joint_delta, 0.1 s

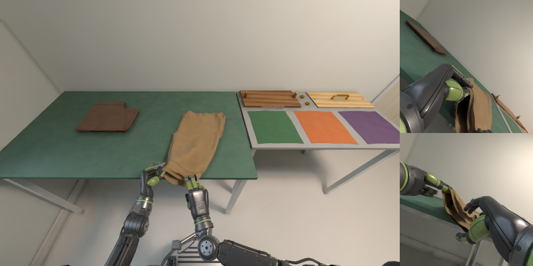R joints 2 17 -72 91 86 57 -58, 356 52 777, 74 37 -56, 62 -3 79, 62, tips 15 8 125, 24 85 126, 6 85 125, -10 40 67, -22 39 60. L joints -23 8 -8 100 8 19 77, 421 146 846, 71 -71 -2, -70 -69 -19, 0, tips 13 -39 125, 23 -49 125, 7 -51 126, -10 -43 56, -22 -42 51. Torso joints 442. Base. Head 0 48. Camera 99 0 1409, 67 0 -74, 0 -100 0

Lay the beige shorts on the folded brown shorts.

R511495508490508488502501t500500500i500500500m500500500r500500500l501500499 L500501500500500500501500t506465483i495516492m497515491r500500500l500500500 B500500500
